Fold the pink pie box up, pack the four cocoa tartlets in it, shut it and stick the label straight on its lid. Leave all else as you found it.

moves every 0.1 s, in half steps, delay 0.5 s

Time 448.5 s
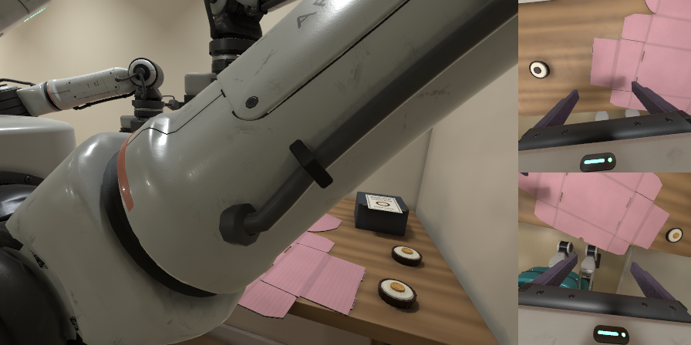C514 R492534337500600500596500472128e533474275 L436551400500600500596500472128e364505388

hold
R500496500 L500496500
R500486500e500486500 L500486500e500486500
R500472500e500470500 L500472500e500472500
R500462500e500460500 L500462500e500462500
R500454500e498458500 L500454500e502456500
R500450500e498458500 L500450500e502454498
R500454500e498460500 L500454500e500458500
R500460500e500460500 L500460500e500460500
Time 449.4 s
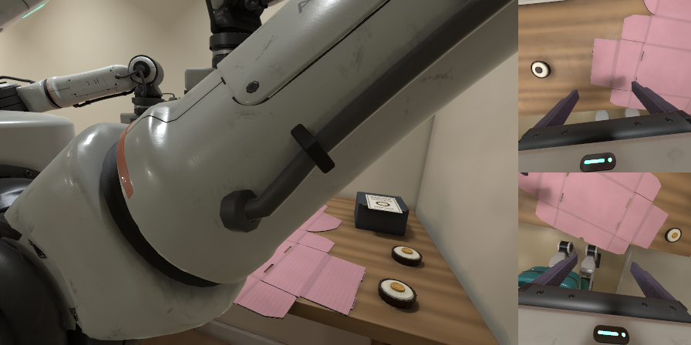C514 R492532337500600500596500472128e533472275 L436549400500600500596500472128e365504388

R500462500e500460500 L500462500e500460500
R500462500e500460500 L500462500e500462500
R500462500e500460500 L500462500e500462500
R500460500e500460500 L500460500e500460500
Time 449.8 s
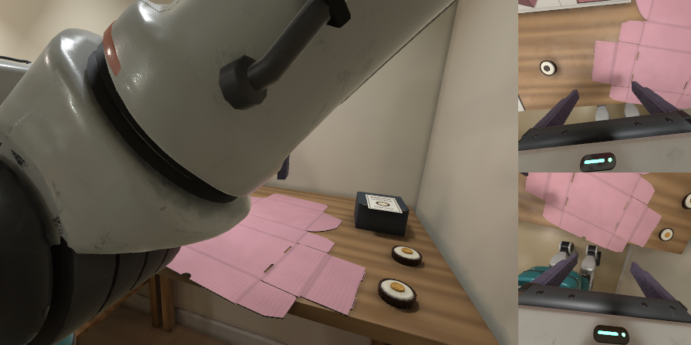C514 R492521337500600500596500472128e533463275 L436538400500600500596500472128e365494388

R500460500e500460500 L500460500e500460500
R500460500e500460500 L500460500e500460500
R500462500e500460500 L500462500e500460500
R500466500e502462500 L500466500e498462500
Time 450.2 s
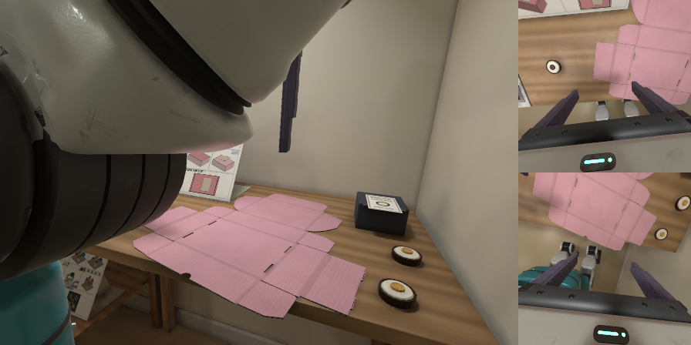C514 R492512337500600500596500472128e533454275 L436529400500600500596500472128e365485388

R500476500e504468501 L500476500e496470503
R500490500e502482502 L500490500
hold
hold
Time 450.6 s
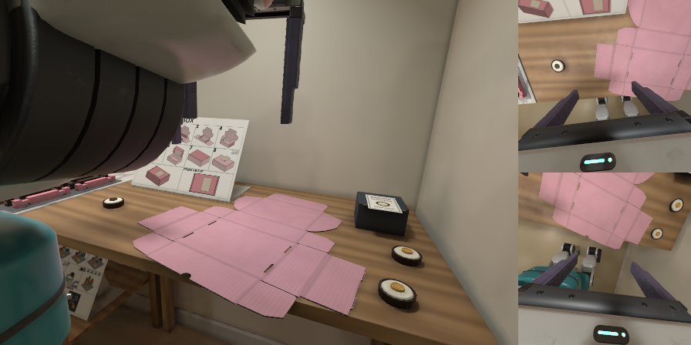C514 R492503337500600500596500472128e533445275 L436520400500600500596500472128e365476388

hold
hold
L500498500
hold
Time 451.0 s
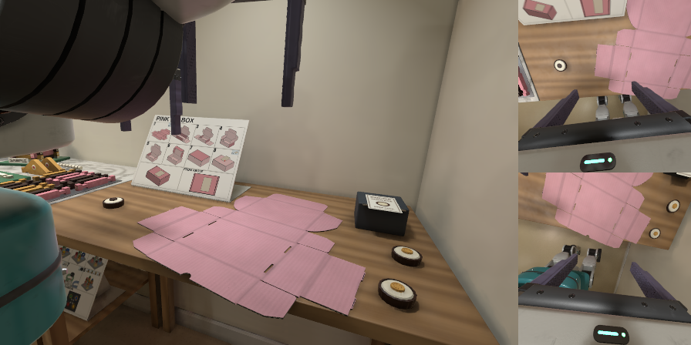C514 R492499337500600500596500472128e533438275 L436516400500600500596500472128e364470388

L504502497498498498500
L509504494495494495500
L513506494492490491500e492502501
L519506491490486488500e490504502
L524506488487482484500e486506502
L528508485485478482500e484508503
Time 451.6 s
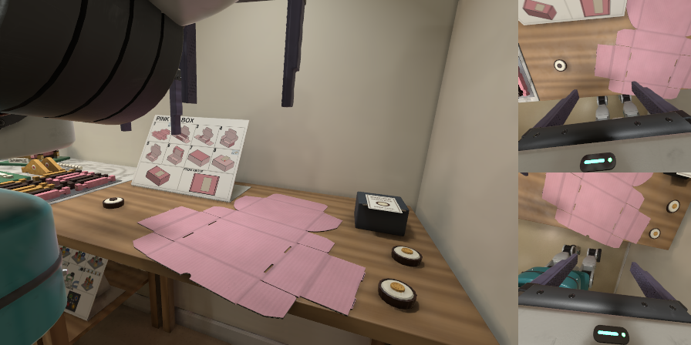C514 R492499337500600500596500472128e533439275 L436516400501600499596499473128e365470388

L532506482481472481500e482510503
L537502481476468478500e480512503
L542498483472464476500e476512502
L546492484467460475500e474516502
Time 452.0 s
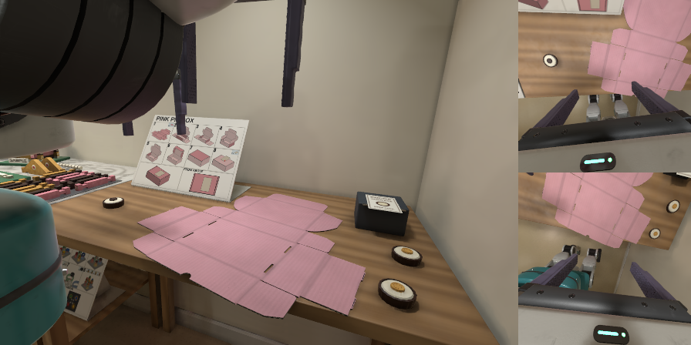C514 R492499337500600500596500472128e533439275 L440518398510599492598489484128e362471389

L548484486463456474500e472518503
L549476492457452473500e468518501
L549470500451446474500e465518500
L548460510445442473500e465520500
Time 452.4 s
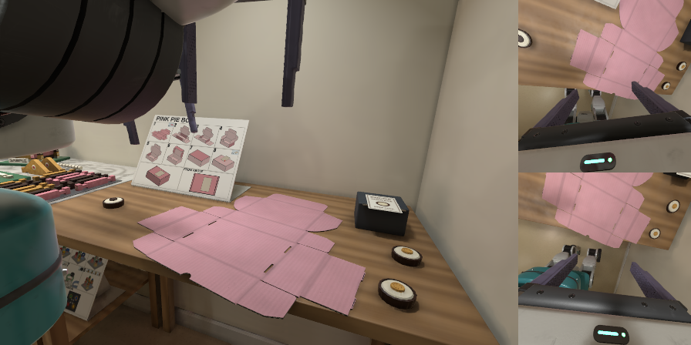C514 R492499337500600500596500472128e533439275 L447518394526595482596474507128e359473389

L547452524438440472500e463522498
L540446542433436473500e461524497
L530442560426434472500e459524495
L519438578420434471500e458524493
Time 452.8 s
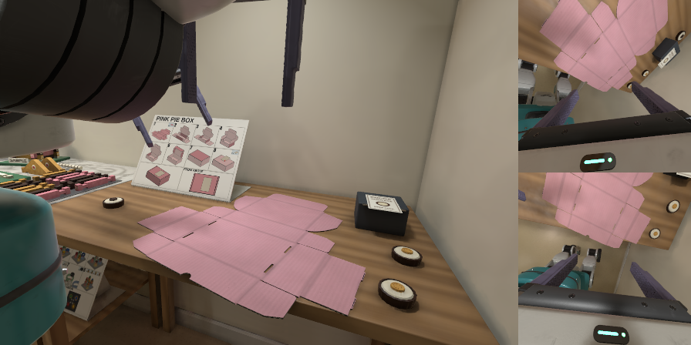C514 R492499337500600500596500472128e533438275 L458514392553579469580466549128e353476389

L508436592412434470500e458524491
L498432594403436468500e464518492
L491432577403448468500e468512491
L492434550409464469500e479506493
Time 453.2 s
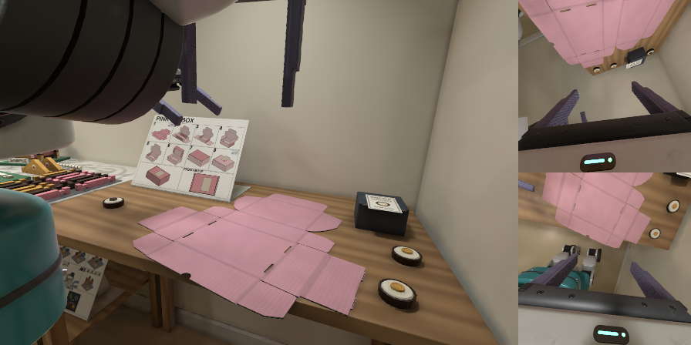C514 R492499337500600500596500472128e533439275 L468502401585545472533496594128e343482389

L498436527416476470500e485500494
L502444512418484473500e493494497
L503452506419490477500e491490495
L503464504419490479500e493494497
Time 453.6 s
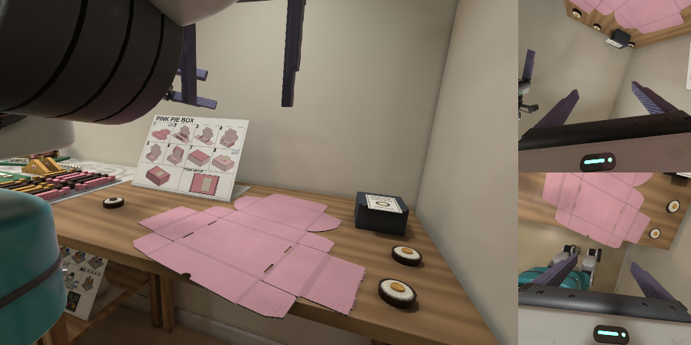C514 R492499337500600500596500472128e533439275 L469489418599514494498553585128e337485387

L501476504418492482500e493494497
L499492504416494486500e495488497
L501506504415494490500
L502520498413494492500
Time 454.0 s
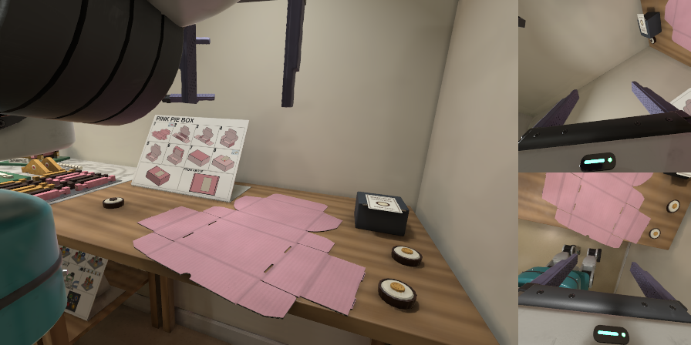C514 R492499337500600500596500472128e533439275 L468475424599493510504597526128e333484386

L501532492414492496500
L498546488415492500500e495490497
L495562493412488507500e500490498
L487586508411480515500e504486499
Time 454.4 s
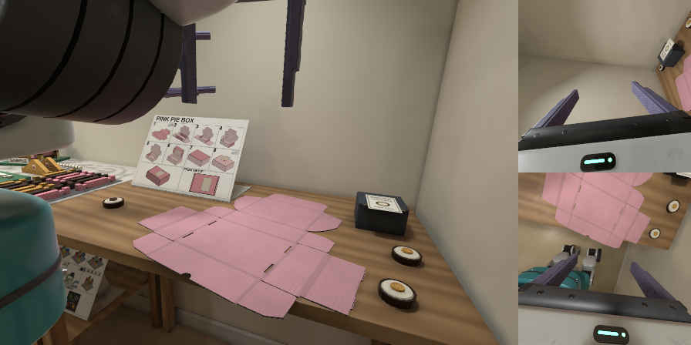C514 R492499337500600500596500472128e533439275 L468472425598491520515594470128e332482385

L472602529417470526500e510478500
L456602542430464532500e514478502
L445596544443462534500e517484503
L436586539449462535500e517486503
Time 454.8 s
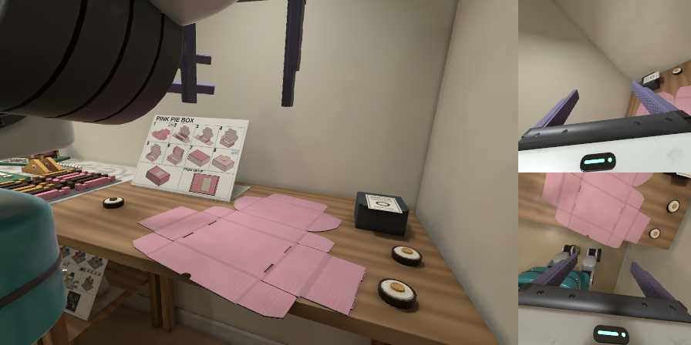C514 R492499337500600500596500472128e533439275 L468483424595510529521547414128e331480385

L429576526453464534500e517486503
L425566513457464534500e517488503
L425556501459464533500
L426546492461468531500
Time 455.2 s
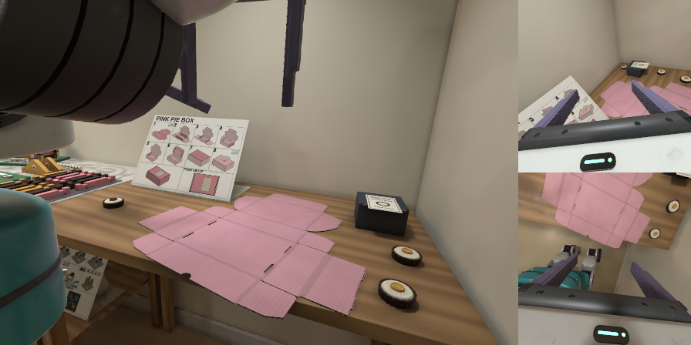C514 R492499337500600500596500472128e533439275 L461502430583543536537506407128e332477385

L429536486464470528500
L432530479468472528500
L435520477472474527500
L439512478474476525500
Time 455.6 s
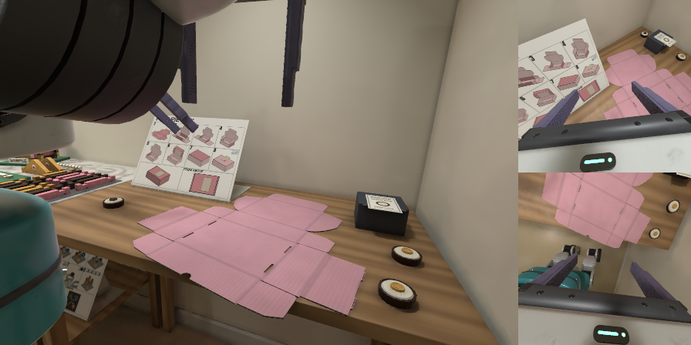C514 R492499337500600500596500472128e533439275 L445519435557574534563487423128e335475385

L443508477477478522500e511496502
L448502478479480522500e511498502
L454500481483482519500
L460496482487486516500
